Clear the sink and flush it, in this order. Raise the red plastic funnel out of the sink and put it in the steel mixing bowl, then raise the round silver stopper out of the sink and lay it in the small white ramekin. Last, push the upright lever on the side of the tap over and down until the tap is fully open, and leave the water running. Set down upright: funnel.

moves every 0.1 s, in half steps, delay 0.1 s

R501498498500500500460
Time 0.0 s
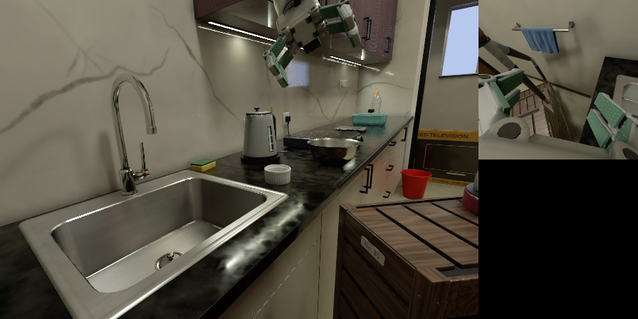C515 R530486351496561421418543537112

R495510502503502499460
R482530510506504501460
R466554522511506501500
R455570532517508501500
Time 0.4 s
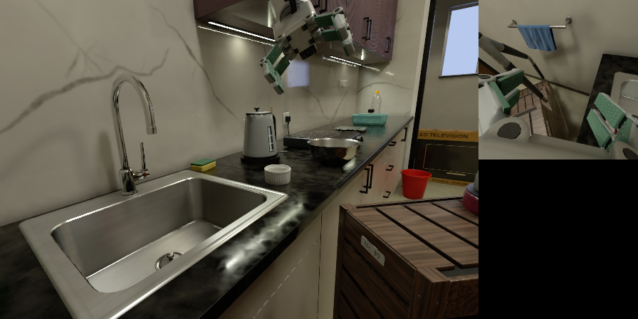C515 R527490353495563423418542539112

R447578539520512500460
R446578541522512501460
R444578545521514503469
R444578545521514503500
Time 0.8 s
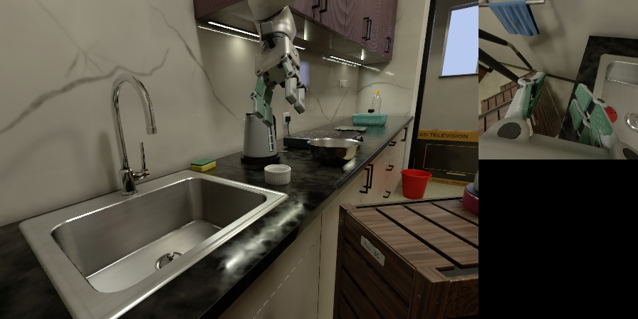C515 R517505360491571431421537549055

R445576547521514503500
R443576547520514505500
R443576547520514505500
R443576547518514504500
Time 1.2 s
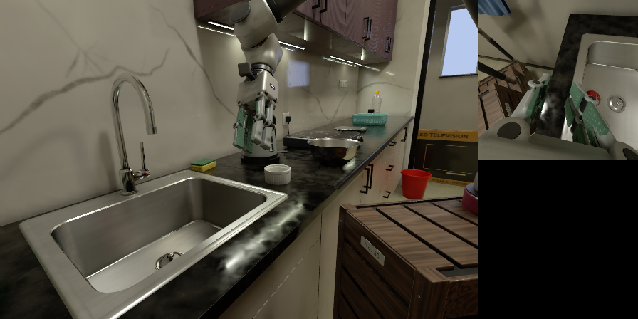C515 R504524371483581443426528562036

R444576545518512504500
R446580541517512506500
R447584535517514506500
R449586529517514506500
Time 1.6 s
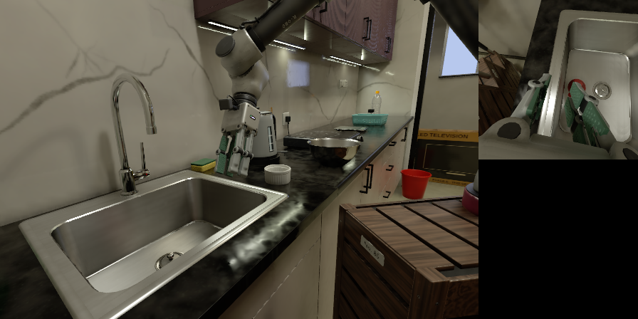C515 R492541380477586455432519571036

R452588522517512506500
R457592513515512505500
R460594501515512507500
R466596493515512507500
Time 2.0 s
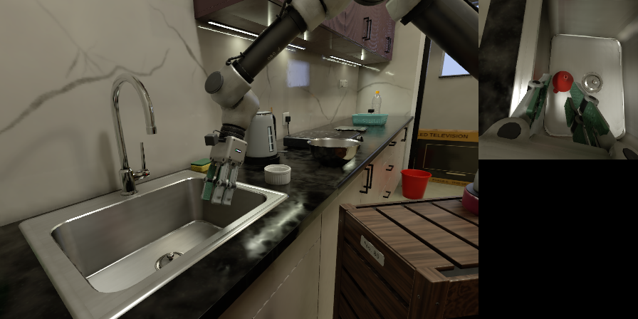C515 R481561385471589466438509578036

R473586487513510506500
R482570483511508505500
R489542486
R498516490
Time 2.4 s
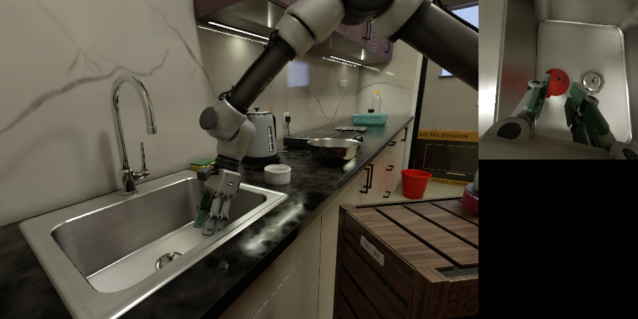C515 R476579382466591475442501582036

R502500496501502503500
hold
R501496498
hold
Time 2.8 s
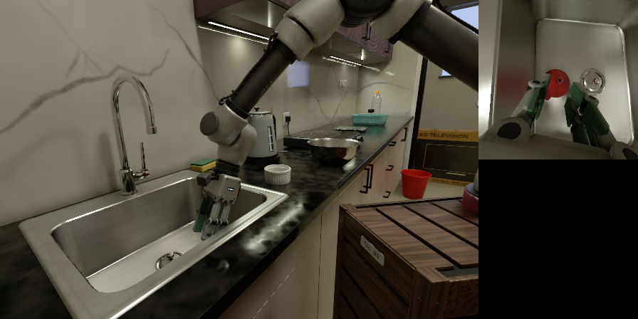C515 R476580382465591476443500582036

hold
hold
R503492499
hold
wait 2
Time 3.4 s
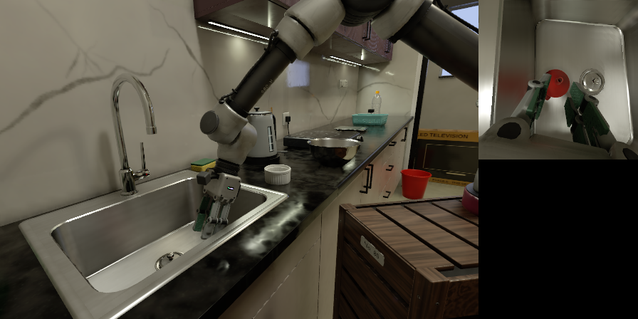C515 R476579382465591476443500582036

R488512488
R474530479
R464544473
R463544474
R472536479
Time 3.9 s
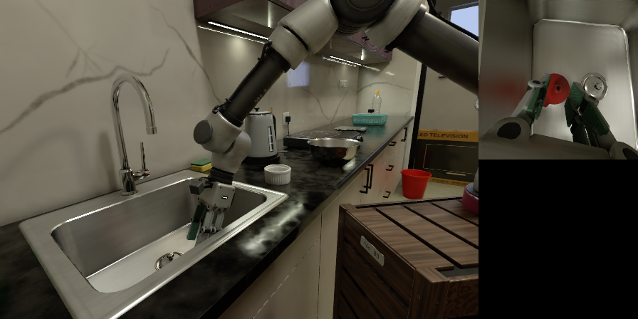C515 R471585378465591476443500582036

R483522485
R493508492
hold
hold
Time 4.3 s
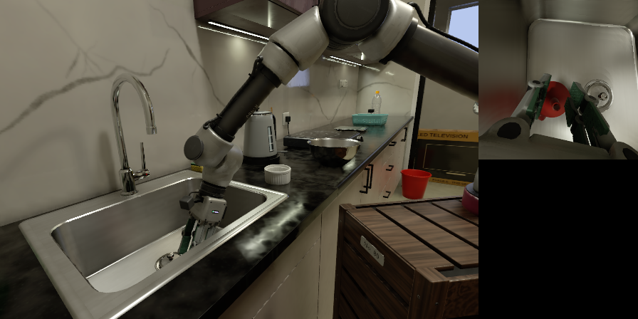C515 R466591375465591476443500582036

hold
R501496498500500500477
hold
hold
hold
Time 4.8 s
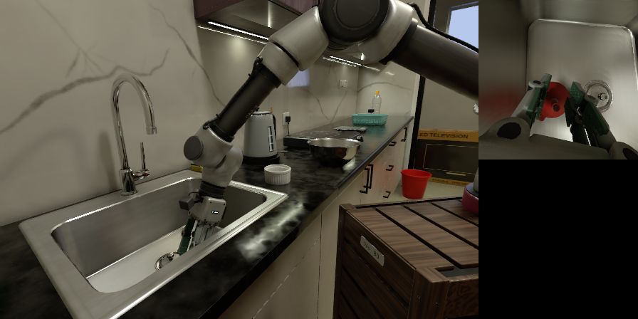C515 R466591375465591476443500582035

hold
R503498499
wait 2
R501470503500502500500
R501440507501504498500
R510414522501508498500
